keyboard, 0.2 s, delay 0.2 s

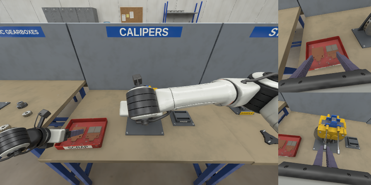R 7 341 328, 0 77 64, 100 0 -1, 12. L -362 481 326, 1 77 64, 100 0 -1, 98. Base. Camera 1366, 0 57 82, 100 0 0

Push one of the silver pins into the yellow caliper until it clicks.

R> w15 x12
